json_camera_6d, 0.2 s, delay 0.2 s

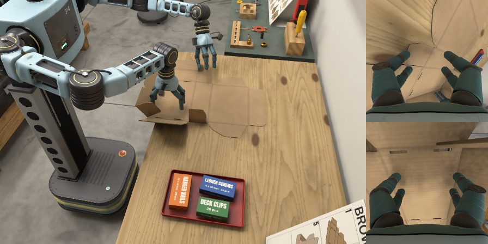R -58 -79 1162, 1 69 73, -98 -13 14, 99, tips 19 -57 131, 19 58 131, -19 57 131, -19 -57 131. L 103 -245 1284, 14 96 22, 31 17 -93, 63, tips 19 40 131, 19 -40 131, -19 -39 131, -19 40 131. Base. Camera 1675, -2 -69 -73
{"right": {"position": [-0.058, -0.079, 1.162], "rotation": [-0.187, 0.715, -0.673, -0.982, -0.130, 0.136], "gripper": 0.099, "thumb": [0.019, -0.057, 0.131], "index": [0.019, 0.058, 0.131], "middle": [-0.019, 0.057, 0.131], "ring": [-0.019, -0.057, 0.131]}, "left": {"position": [0.103, -0.245, 1.284], "rotation": [0.940, -0.198, 0.276, 0.311, 0.173, -0.934], "gripper": 0.063, "thumb": [0.019, 0.040, 0.131], "index": [0.019, -0.040, 0.131], "middle": [-0.019, -0.039, 0.131], "ring": [-0.019, 0.040, 0.131]}, "base": [0.000, 0.000, 0.000]}

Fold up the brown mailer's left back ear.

{"right": {"position": [-0.058, -0.060, 1.183], "rotation": [-0.183, 0.719, -0.670, -0.983, -0.121, 0.138], "gripper": 0.099, "thumb": [0.019, -0.058, 0.131], "index": [0.019, 0.058, 0.131], "middle": [-0.019, 0.058, 0.131], "ring": [-0.019, -0.057, 0.131]}, "left": {"position": [0.117, -0.252, 1.306], "rotation": [0.997, -0.070, 0.039, 0.045, 0.082, -0.996], "gripper": 0.064, "thumb": [0.019, 0.040, 0.131], "index": [0.019, -0.040, 0.131], "middle": [-0.019, -0.040, 0.131], "ring": [-0.019, 0.040, 0.131]}, "base": [0.000, 0.000, 0.000]}
